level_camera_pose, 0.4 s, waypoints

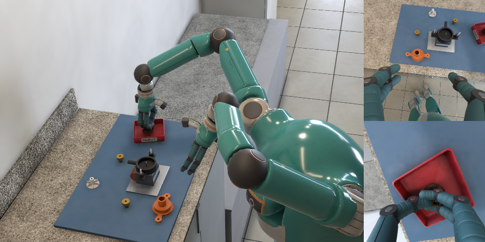R -203 1333 1667, -1 100 0, -41 0 -91, 0, tips 0 4 126, 12 0 129, -12 5 133. L -41 1147 1273, -45 89 9, 22 1 98, 92, tips 0 55 145, 12 -54 147, -12 -54 147. Base. Camera 2288, -4 62 78, 100 6 0
R449833667499600500459500409000t500500500i500500500m500500500 L490787568455589509522501598092t500500500i500500500m500500500 B500500500

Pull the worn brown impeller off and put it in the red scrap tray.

Rt500512487i500485490m500538511 L490787568455589510523500597093
